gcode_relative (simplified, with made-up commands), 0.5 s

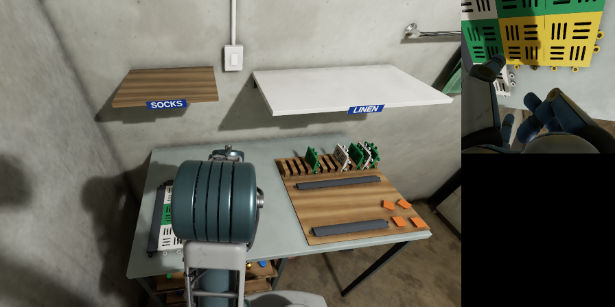R 401 162 884, -1 18 -98, -73 -67 -11, 52, tips 0 -87 158, -24 0 96, 0 -17 125, -87 0 158. Base. Camera 22 151 1541, 73 -11 -67, -15 -99 0

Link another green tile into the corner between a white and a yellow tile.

G91 G1 X10.2 Y-117.0 Z23.8 A-16.2 B0.4 C0.4 S47.9
